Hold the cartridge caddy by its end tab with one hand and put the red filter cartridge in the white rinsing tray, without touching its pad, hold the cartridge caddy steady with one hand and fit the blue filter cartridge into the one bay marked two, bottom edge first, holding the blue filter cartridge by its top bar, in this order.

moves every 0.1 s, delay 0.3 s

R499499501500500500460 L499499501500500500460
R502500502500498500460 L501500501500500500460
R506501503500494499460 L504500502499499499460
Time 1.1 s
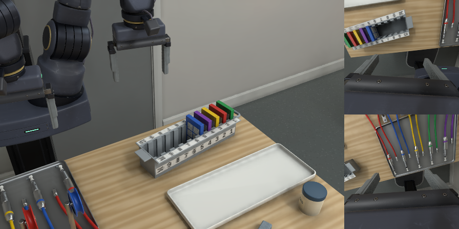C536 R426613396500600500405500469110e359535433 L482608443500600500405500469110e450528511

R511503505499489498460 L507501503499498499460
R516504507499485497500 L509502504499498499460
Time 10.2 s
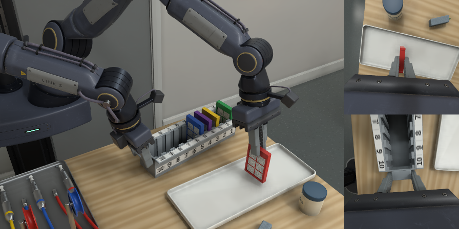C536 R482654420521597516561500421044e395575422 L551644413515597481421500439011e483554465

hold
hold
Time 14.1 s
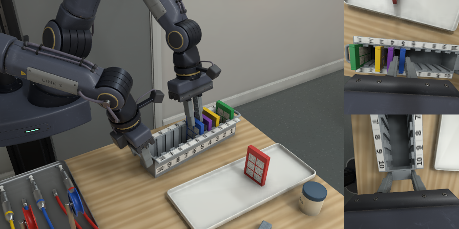C536 R482654420521597516561500421044e395576422 L516645445514597481421500439012e464533491

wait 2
L498493501
L498486501
L499477500
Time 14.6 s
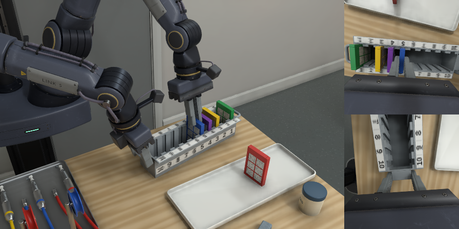C536 R482654420521597516561500421044e395576422 L516645445514597481421500439011e464533491

L499470500
L498463501
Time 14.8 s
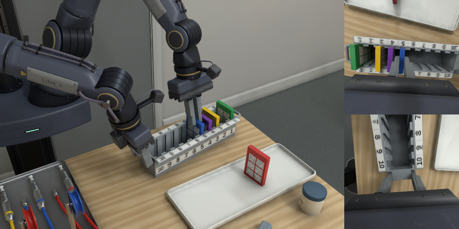C536 R482654420521597516561500421044e395576422 L516645445514597481421500439011e463532491

L499459501
L501462502
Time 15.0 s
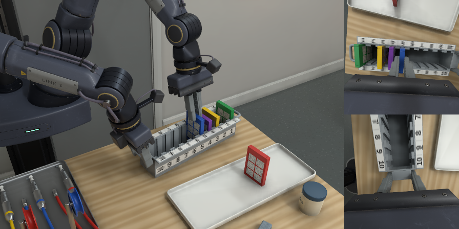C536 R482654420521597516561500421044e395576422 L516640445515597481421500439011e461531494

L505467505
L516476513
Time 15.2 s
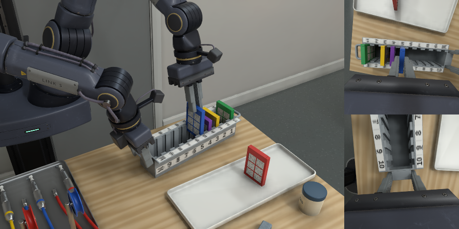C536 R482654420521597516561500421044e395576422 L516632445515597481421500439011e458530498

L527486522
L531498525
